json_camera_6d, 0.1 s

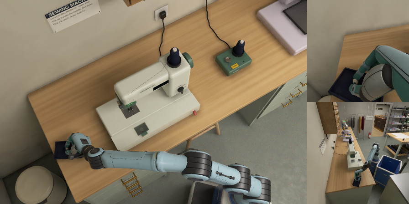R -425 229 1549, -63 41 65, -18 -90 40, 4, tips 18 38 148, 19 67 149, 8 53 75, -12 51 67, -26 50 61. Camera 2432, -3 -40 -92
{"arm": {"position": [-0.425, 0.229, 1.549], "rotation": [-0.752, -0.137, -0.644, -0.177, -0.900, 0.398], "gripper": 0.004, "thumb": [0.018, 0.038, 0.148], "index": [0.019, 0.067, 0.149], "middle": [0.008, 0.053, 0.075], "ring": [-0.012, 0.051, 0.067], "little": [-0.026, 0.050, 0.061]}}

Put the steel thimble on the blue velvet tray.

{"arm": {"position": [-0.425, 0.234, 1.558], "rotation": [-0.751, -0.137, -0.646, -0.177, -0.900, 0.397], "gripper": 0.000, "thumb": [0.019, 0.049, 0.145], "index": [0.020, 0.058, 0.146], "middle": [0.008, 0.053, 0.075], "ring": [-0.012, 0.051, 0.066], "little": [-0.026, 0.050, 0.061]}}
